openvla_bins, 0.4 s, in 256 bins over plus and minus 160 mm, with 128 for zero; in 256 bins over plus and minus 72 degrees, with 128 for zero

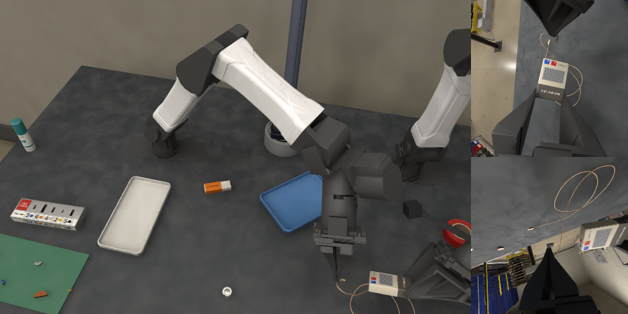R 179 208 709, -4 100 -1, 96 4 -28, 1. L 295 217 685, -52 77 37, 31 -23 92, 45. Camera 757, 0 -67 -75

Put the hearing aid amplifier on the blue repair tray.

133 128 123 128 130 128 0 128 128 128 128 128 128 120
